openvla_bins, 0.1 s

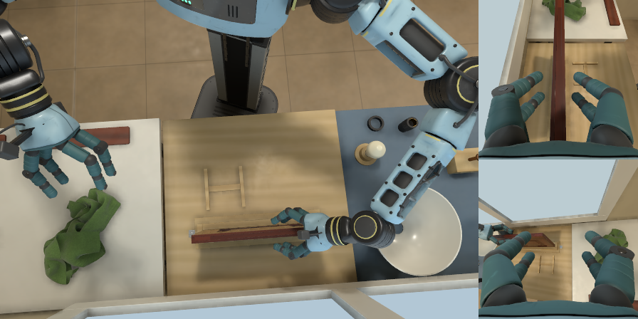R -272 35 530, 24 81 53, -97 16 20, 78, tips 19 -47 131, 19 47 131, -19 47 131, -19 -47 131. L 104 180 757, -71 19 68, -8 -98 19, 44, tips 18 30 131, 19 -30 131, -19 -30 131, -19 30 131. Base. Camera 1854, 0 -18 -98

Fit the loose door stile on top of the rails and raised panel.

128 128 128 128 128 128 178 128 128 128 128 128 128 128 128 128 128 128 128 134 124 119 128 133 127 101 128 128 128 128 128 128 128 128 128 128 128 128 128 128 128
